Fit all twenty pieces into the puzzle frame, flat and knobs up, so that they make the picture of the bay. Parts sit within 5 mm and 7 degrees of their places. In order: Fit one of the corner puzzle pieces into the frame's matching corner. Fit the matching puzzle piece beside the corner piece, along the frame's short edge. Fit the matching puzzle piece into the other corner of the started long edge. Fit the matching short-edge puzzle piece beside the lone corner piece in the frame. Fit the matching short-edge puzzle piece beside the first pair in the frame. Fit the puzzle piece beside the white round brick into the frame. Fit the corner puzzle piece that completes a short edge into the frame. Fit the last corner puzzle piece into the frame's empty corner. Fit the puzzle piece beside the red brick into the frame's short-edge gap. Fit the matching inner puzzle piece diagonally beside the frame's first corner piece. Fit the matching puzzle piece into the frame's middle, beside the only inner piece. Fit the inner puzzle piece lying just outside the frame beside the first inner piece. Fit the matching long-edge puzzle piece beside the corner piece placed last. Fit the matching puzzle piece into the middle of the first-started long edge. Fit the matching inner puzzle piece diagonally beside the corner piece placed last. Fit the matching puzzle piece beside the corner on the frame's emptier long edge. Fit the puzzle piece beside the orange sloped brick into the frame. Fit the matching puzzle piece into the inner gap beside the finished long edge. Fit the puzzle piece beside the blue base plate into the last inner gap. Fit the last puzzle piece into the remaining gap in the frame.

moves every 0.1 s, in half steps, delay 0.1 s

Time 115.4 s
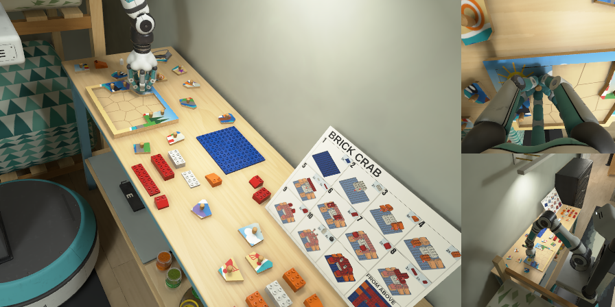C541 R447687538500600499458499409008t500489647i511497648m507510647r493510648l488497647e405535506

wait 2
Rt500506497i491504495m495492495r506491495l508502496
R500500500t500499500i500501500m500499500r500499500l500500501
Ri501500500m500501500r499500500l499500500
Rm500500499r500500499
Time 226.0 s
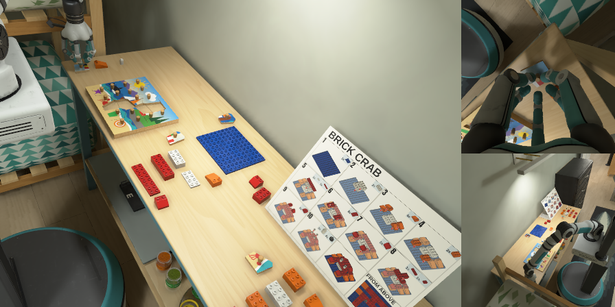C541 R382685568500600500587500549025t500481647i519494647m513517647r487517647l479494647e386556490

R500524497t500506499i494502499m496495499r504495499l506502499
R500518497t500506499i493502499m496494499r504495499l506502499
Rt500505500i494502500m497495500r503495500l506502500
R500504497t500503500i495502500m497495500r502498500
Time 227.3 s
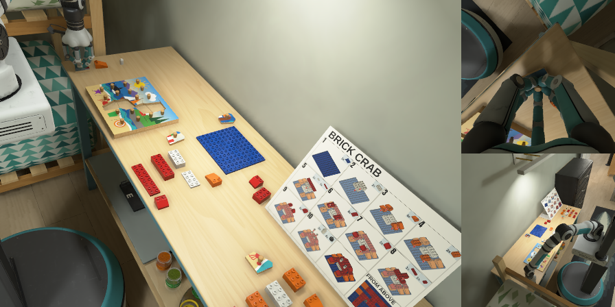C541 R382689567500600500587500549008t500489646i510497646m507510646r492511646l488496646e385560491

R504444496500502500500
R514432488500508500500
R535438470500518500500
R557454452500528500500
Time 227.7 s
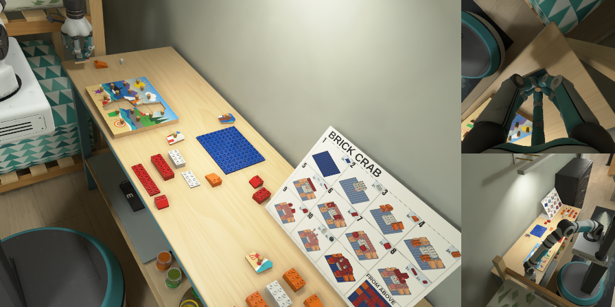C541 R384677566500600500589500545008t500489646i510497646m507510646r492511646l488496646e386552488

R578474437500540500500
R592490425500548500500
R599498421500550500500
R601498419499550501500
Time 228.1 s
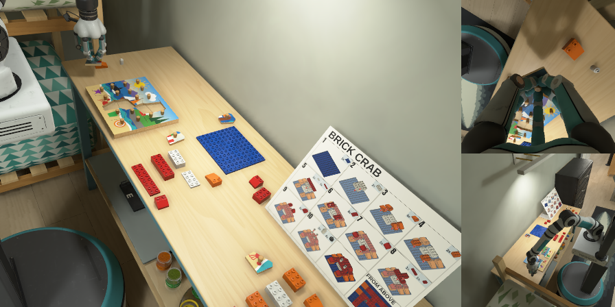C541 R402672552500600501599500516008t500489646i510497646m507510646r492511646l488496646e394539481

R599498418497552500500
R599498418499552499500
R601498419499550499500
R601498419499550499500
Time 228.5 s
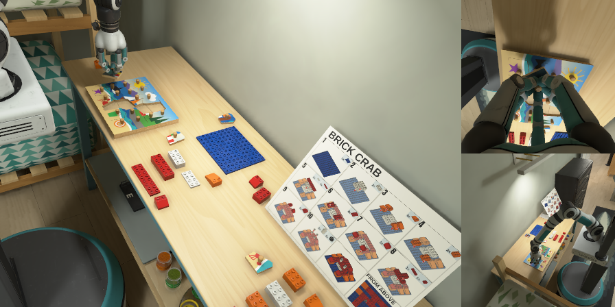C541 R423671534500600500597500477008t500489646i510497646m507510646r492511646l488496646e405532473

R599498421500552500500i485503491m491489491
R598498419500552500500
R601496419500550497500
R596498421499548499500
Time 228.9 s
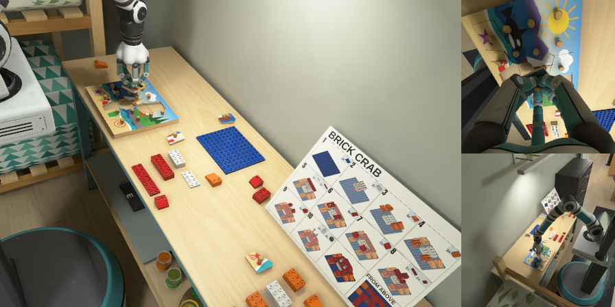C541 R445671517499600500581501442008t500489646i510497646m507510646r492511646l488496646e417527464

R584498431499542499500
R568498447499534499500
R542500465499522499500
R520500483499512499500
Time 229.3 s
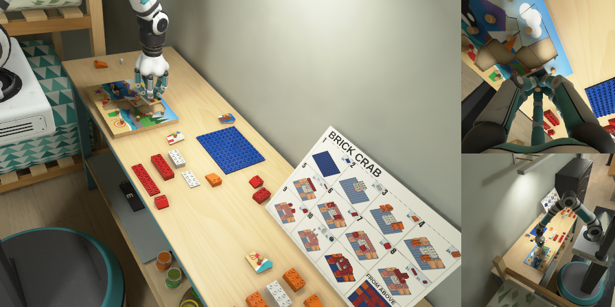C541 R462670504500600500561500421008t500489646i510497646m507510646r492511646l488496646e426526457

R507500493
hold
R500502497
hold
R497502500
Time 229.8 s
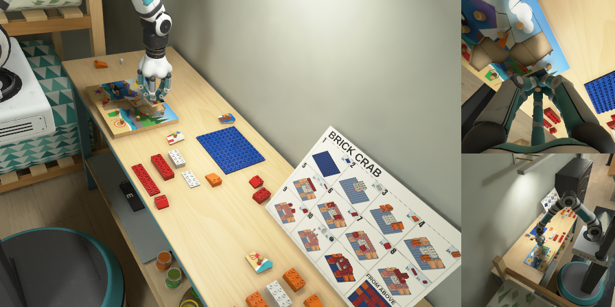C541 R463670502500600499558499419008t500489646i510497646m507510646r492511646l488496646e427526456

R497506511
R498514525
R498526540
R497534550
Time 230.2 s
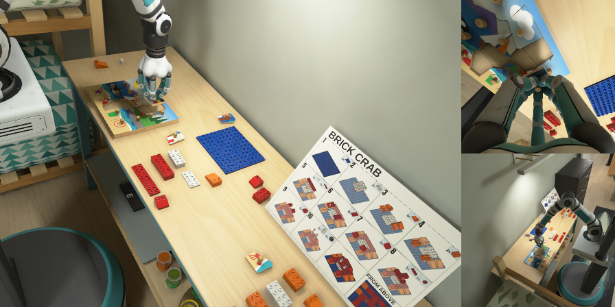C541 R463672507500600499559499419008t500489646i510497646m507510646r492511646l488496646e427528458

R496538544
R496538533
R499534516
R500528503
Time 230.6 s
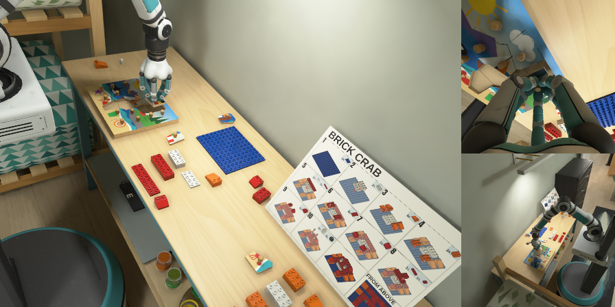C541 R463680515500600499559499419008t500489646i510497646m507510646r492511646l488496646e429536466

R500520497
R500516497
R500514497
R500512497t500510494i485502491m491489492l513506492
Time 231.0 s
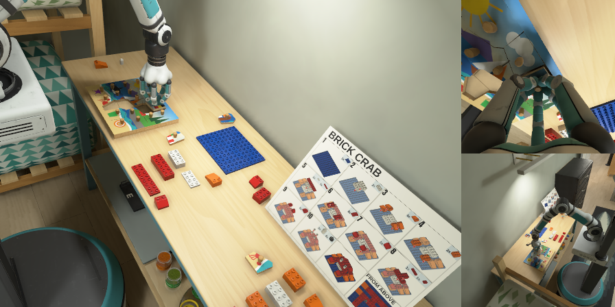C541 R463684516500600499559499419008t500489646i510497646m507510646r492511646l488496646e430539468

R500512500
R501512501
R503510503
R503506503501498499500
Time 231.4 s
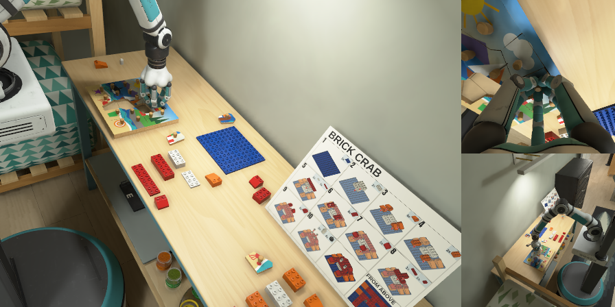C541 R463687516500600499559499419008t500489646i510497646m507510646r492511646l488497646e431541469

hold
hold
R501502499t500508495i489501493m493492494r507490493l510504494
R501500499t500503498i496500498m498497498r502497498l504501498
Rt500499500i501500500m501500500r500501500l499500500
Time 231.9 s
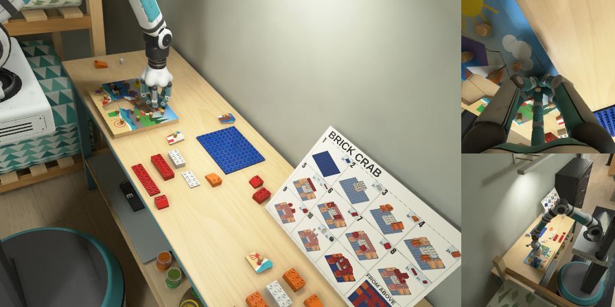C541 R463687516501600500559499419008t500489646i510497646m507510646r492511646l488497646e431541469

Rm500501500
Rm500501500r500501500
Rt500499500i501500500m501501500l499500500
Rt500497500i503499500m502502500r498502500l498499500
Rt500492500i507497500m504505500r496505500l493498500
R499496499t500489500i510496500m506507500r494508500l490497500
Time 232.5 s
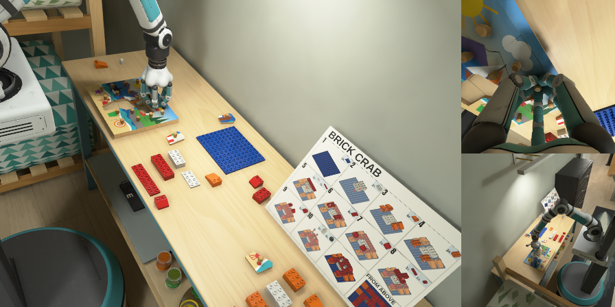C541 R463687517501600500559499419015t500486646i513496647m509513647r490514647l485495646e431541469

R499490499t500489500i512496500m507509500r493509500l489496500
R500472497t500489500i512496500m507510500r493509500l489496500
R500454492500502500500m505507500
R505444474501512501500r498503500l496499500
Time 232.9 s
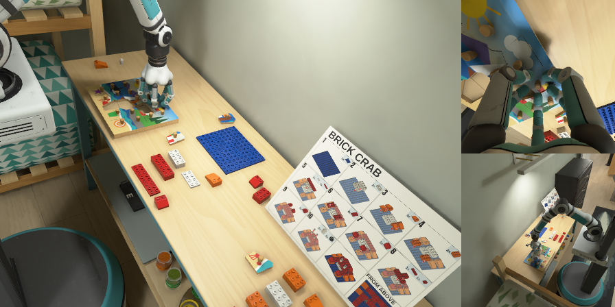C541 R463682516501600500559499419041t500471646i526492646m516523646r483524646l473491646e429537467

R513448452500524503500
R523464419499542501500
R531484391500558500500
R535498372500568500500
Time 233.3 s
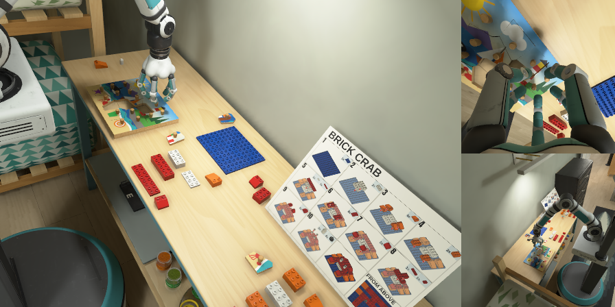C541 R467673504500600500539500408046t500469646i529491646m518525646r481525646l470491646e430528456

R536504368500570500500
R534508382500562500500
R525510405499550499500
R515508439499532499500
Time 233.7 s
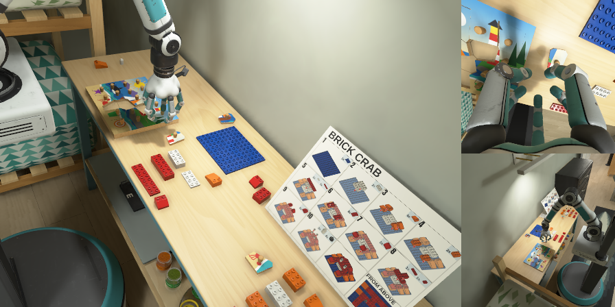C541 R473673480500600501496501400046t500469646i529491646m518525646r481525646l470491646e435524446

R507504467499516499500
hold
R500502497
hold
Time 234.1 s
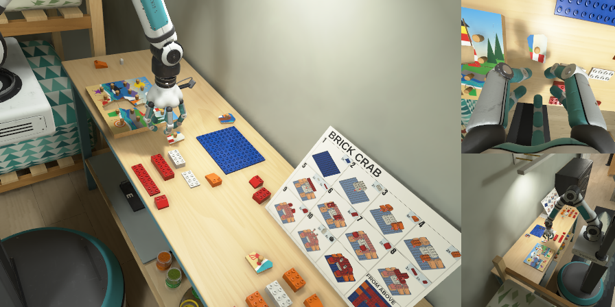C541 R476674471500600500480500402046t500469646i529490646m518525646r481525646l470491646e436523443

hold
R511506508500502500500t500501500i499500500m499499500r501499500l501500500
R520514519501504501500t500505500i496501500m497496500r503496500l504501500
R530526529501504501500
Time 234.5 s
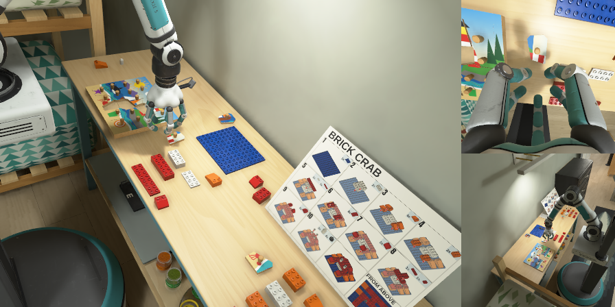C541 R476674472500600500479500402046t500469646i529490646m518525646r482525646l470491646e437524443

R534534533500506500500t500505500i495502500m497496500r503496500l504501500
R532540528t500504500i495502500m497496500r503496500l504501500
R521542518t500504500i495502500m497496500r503496500l504501500
R510540507501502499500t500504500i495501500m497496500r503496500l504501500
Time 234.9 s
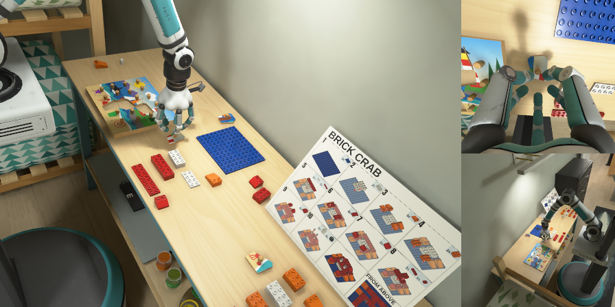C541 R483681479500600500476500403034t500476646i524492647m515521647r485521647l475492646e443532448

R501536501t500504500i495501500m497496500r503496500l504501500
R499526499t500505500i495502500m497496500r503496500l504501500
R500518497t500505500i495502500m497496500r503496500l504502500
Rt500505500i495502500m497496500r503496500l505502500
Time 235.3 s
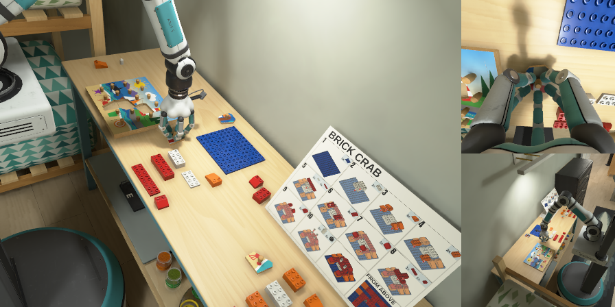C541 R484689480500600500475500403023t500481646i518494647m511516647r488516647l479493647e446538451

Rt500505500i495502500m497496500r503496500l505502500
Rt500505500i494502500m497495500r503495500l505501500
Rt500505500i494502500m497495500r504495500l505501500
R499502499t500500499i494502500m498497500r501499500l505502500
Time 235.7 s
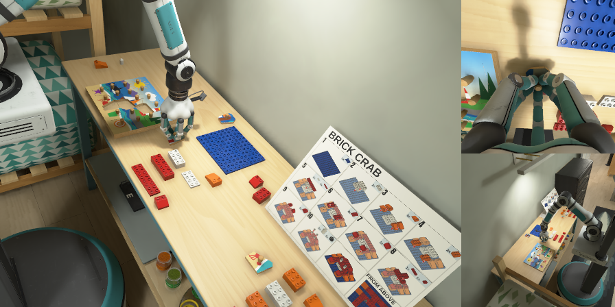C541 R485689480500600500475500403012t500487647i513496647m508511647r491512647l485495647e447538451

Rt500499500i499500499m500499499r501499499l505502500
Rt500504499i494502497m497495497r504495497l503501498
Rt500508497i488504493m493491494r508490494l508503494
Rt500512494i483506489m490486490r510486490l514504490
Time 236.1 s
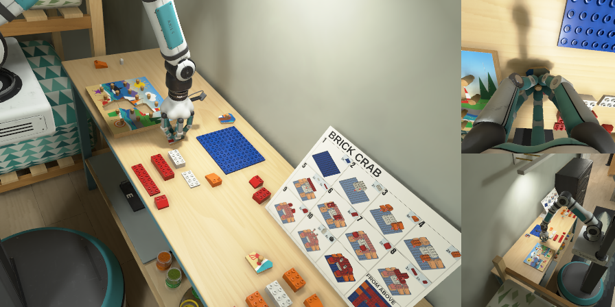C541 R484689480500600500475500403010t500487647i512496648m508511648r492511648l488496648e447538451

Rt500512493i481506488m489485489r511484489l516505490
R500492497l515505491
R500476497i482506489
R499454499500498500500t500509495i487504492m493490493r509489492l510504494
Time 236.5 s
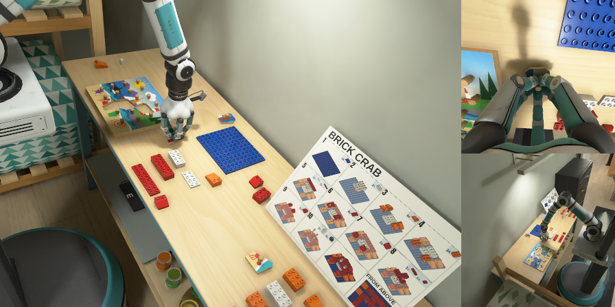C541 R484689480500600500475500403007t500489647i510497648m507509647r492510647l488496646e446538451

R496436501500494500500
R489434506500478500500
R479446516500458500500
R469464526500438500500
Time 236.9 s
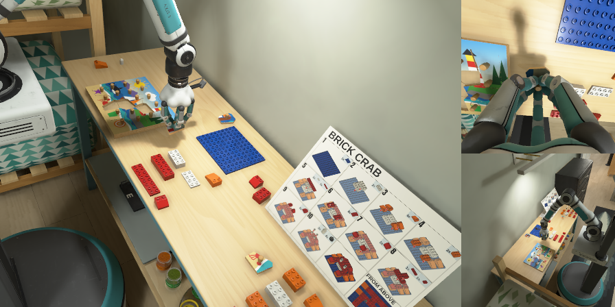C541 R483677481500600500482500402008t500488647i511497648m507510647r492510648l488496646e440529448

R459482533499422501500i486504492m492489493r510488492
R454492536500412500500t500511494i484505490m491487491r510486490l512504493
R452496538500408500500t500512493i483505489m490486490r511485489l513505492
R454498536501408501500i482506489l514505492
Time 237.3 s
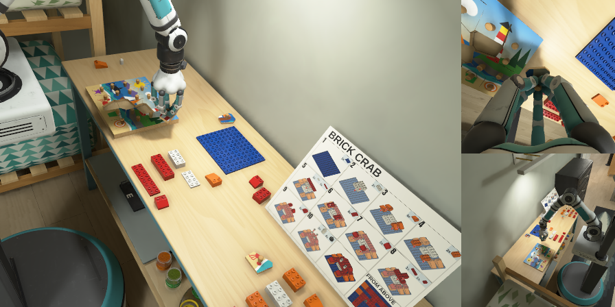C541 R475671488500600500536500407008t500489647i511497648m507510647r492510648l488496646e434525449

R454498536501410501500r512485489
R457496533500418500500
R464496529500428500500
R475498520501448501500
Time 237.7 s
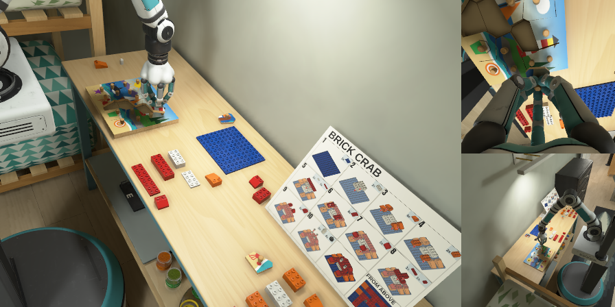C541 R465670496500600500586500449008t500489647i510497648m507509647r492510648l488496647e428525453

R487500510501472501500
R494500503500488500500t500511494i485505491m491488491r511486490l511504493
R499500499500496500500t500509495i487504492m492489493r509488492l509503495
hold
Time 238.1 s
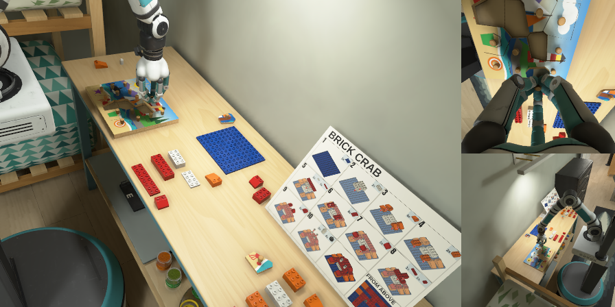C541 R462670500500600500596500473008t500489647i510497648m507510647r492510648l488496647e426525455

Rr510488491
hold
R494504503
R485510513
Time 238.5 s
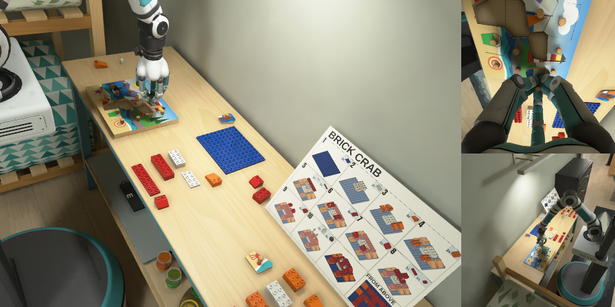C541 R461670500500600500596500473008t500488647i511497648m507510647r492510648l488496647e426525455

R475520526500498500500
R468530536
R468536536500498500500
R474538530
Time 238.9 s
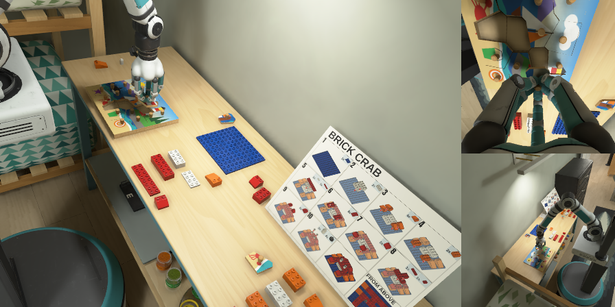C541 R456675506500600500597500474008t500488647i511497648m507510647r492510648l488496647e425527459

R482536519
R493530507
R499524499
R500518497
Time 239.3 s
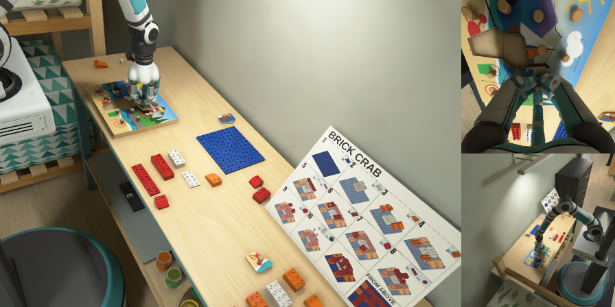C541 R453682510500600500597500475008t500488647i511497648m507510647r492510648l488496647e425533465

R499516499t499510494l508503495
R499514499
R501512499
R501510499
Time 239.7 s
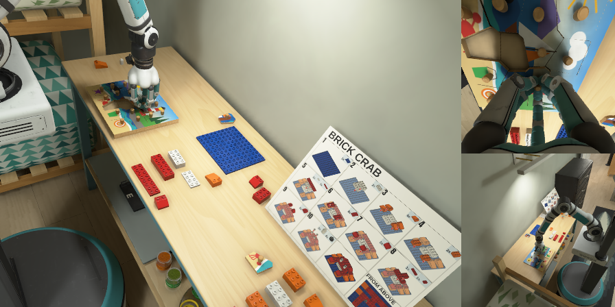C541 R453685510500600500597500475008t500488647i510496648m507509647r492510648l488496647e426535467

R503510497
R503508497
hold
R500502497
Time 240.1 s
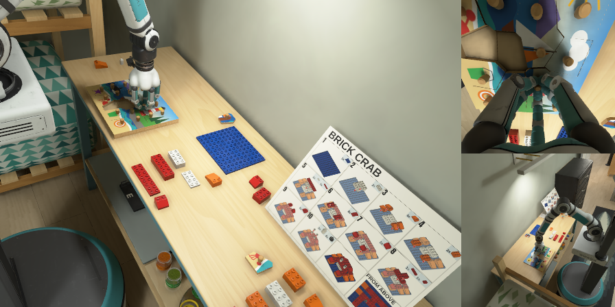C541 R454687510500600500597500475008t500488647i510496648m507509647r492510648l488496647e427537468

Rt499511494m492489492r511487490l509504495
hold
Rt499512493i485505491m491487491r511486489l510504494
Rt500506497i492503496m495494496r506493495l505502497
Rt500500499i500501500m500500501r500500501l500500501
R500500497t500499500i501500500m500501500r500501500l499500500
Rm500500499
Rt500499500i500500499m500500499r500500499l499500499
Ri501500499m501501499r499501499
Rt500495499i505498499m503504499r497504499l495498499
Rt500493499i509497499m505507499r495507499l493498500
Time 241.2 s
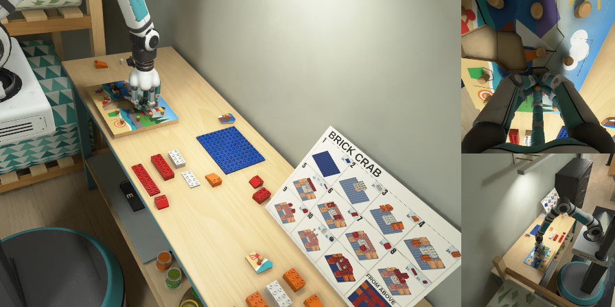C541 R454687510500600500597500475013t500485647i513496648m508511647r491512647l485495647e427537468

R500498497t500490500i511497500m506508500r495508500l490497501
R500494497t500490500i511497500m507509500r494508500l489497500
R500482497t500490500i510497500m507509500r494508500l489496500
R501464499500498500500r496506500l493498500
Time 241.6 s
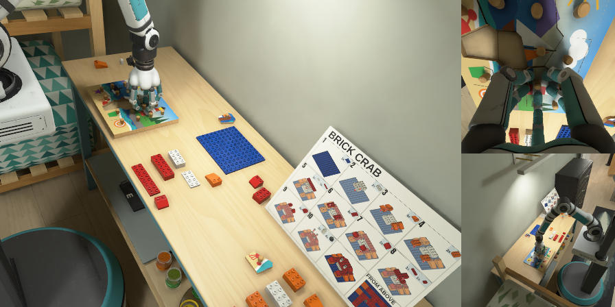C541 R454685510500600500597500475038t500472646i526492647m516522646r484521647l473491646e427535467

R507450501500490500500l497499500
R517446503500476500500
R534456508500454500500
R553474512500430500500
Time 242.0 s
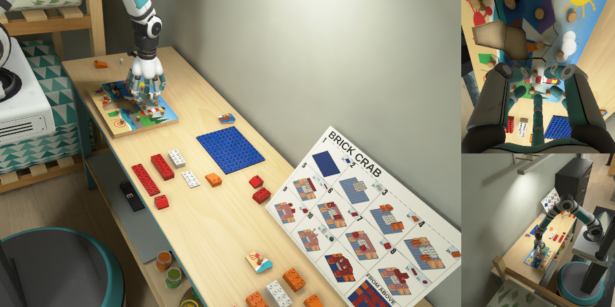C541 R456675510500600500599500488046t500469646i529491647m518525646r482525647l470490646e425530463

R564490515500414500500
R568498516500406500500
R568500516500404500500
R568502516500404500500
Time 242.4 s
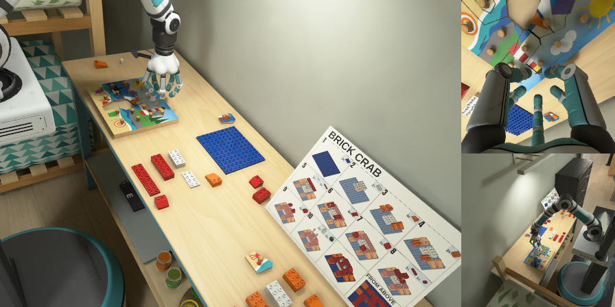C541 R470672514500600500587500550046t500469646i529491647m519525646r482525647l470490646e430533462

R570500517501404499500
R570500517501404499500
R568500516501404499500
R568502516500406500500
